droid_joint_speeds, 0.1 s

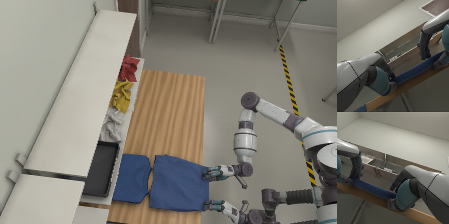R joints 97 50 -108 130 -59 -79 118, 652 -52 800, 86 32 -39, 41 0 91, 29, tips 21 33 153, 30 83 155, 6 84 155. L joints 81 53 -92 132 -59 -80 101, 646 106 797, 90 -8 -42, -42 3 -91, 1, tips 21 -50 151, 30 -72 154, 5 -72 154. Torso joints 290. Base. Camera 908 517 2194, 1 -59 -81, -99 -10 7

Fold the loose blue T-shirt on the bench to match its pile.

[0.00, 0.00, 0.00, 0.00, 0.00, 0.00, 0.00, 0.81, 0.007, 0.028, -0.006, 0.000, -0.012, -0.008, 0.000, 0.017, -0.008, 0.00, 0.00, 0.00, 0.00, 0.00, 0.00, 0.00, 1.00, 0.000, 0.000, 0.000, 0.000, 0.000, 0.000, 0.000, 0.000, 0.000, 0.000, 0.000, 0.000, 0.00]
